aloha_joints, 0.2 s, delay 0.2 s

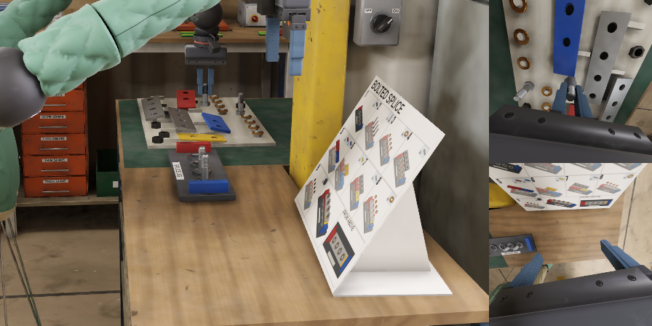R joints 161 73 -134 87 -74 116 -170, 604 -711 333, 0 0 -100, 0 -100 0, 110. L joints 129 40 -121 114 -64 76 -38, 678 142 90, 0 0 -100, -98 19 0, 15. Torso joints 479. Camera 165 -1977 581, 27 91 -30, 96 -28 3
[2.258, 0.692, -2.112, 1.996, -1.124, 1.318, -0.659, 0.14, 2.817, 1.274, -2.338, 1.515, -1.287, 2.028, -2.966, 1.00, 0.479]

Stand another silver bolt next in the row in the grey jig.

[2.254, 0.535, -2.063, 1.999, -1.070, 1.262, -0.494, 0.00, 2.817, 1.274, -2.338, 1.519, -1.286, 2.028, -2.963, 1.00, 0.480]
